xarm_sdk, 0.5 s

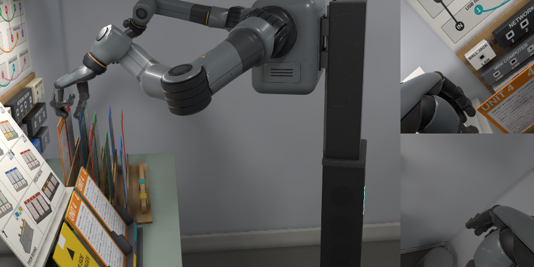R 723 -394 357, 0 0 -100, 91 -42 0, 96, tips 17 -13 122, 29 106 123, 6 107 125, -18 107 121. L 578 291 334, 9 5 -99, -92 -38 -10, 13, tips 16 -32 123, 25 -61 125, 6 -62 124, -13 -41 66. Base. Camera -176 1572 689, 29 -92 -28, -96 -29 -4
right.set_servo_cartesian([722.9, -393.8, 357.1, 179.9, 0.1, 65.3])
right.set_gripper_position(850)
right.move_thumb(16.9, -12.7, 121.9)
right.move_index(29.1, 106.0, 123.5)
right.move_middle(5.6, 107.0, 124.6)
right.move_ring(-18.0, 106.8, 121.1)
left.set_servo_cartesian([577.8, 291.2, 334.1, -174.1, 0.7, -67.6])
left.set_gripper_position(116)
left.move_thumb(16.3, -31.9, 123.2)
left.move_index(24.8, -61.5, 125.0)
left.move_middle(5.6, -61.6, 124.2)
left.move_ring(-13.1, -40.6, 66.4)
base.move(0.0, 0.0, 0.0)

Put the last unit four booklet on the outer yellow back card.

right.set_servo_cartesian([722.9, -394.0, 356.9, 180.0, 0.1, 65.3])
left.set_servo_cartesian([627.6, 233.6, 332.9, -165.8, 0.4, -66.4])
left.set_gripper_position(123)
left.move_thumb(16.3, -31.7, 123.2)
left.move_index(24.8, -61.4, 125.0)
left.move_middle(5.6, -61.3, 124.1)
left.move_ring(-13.3, -40.5, 65.9)
base.move(0.1, 0.1, 0.0)
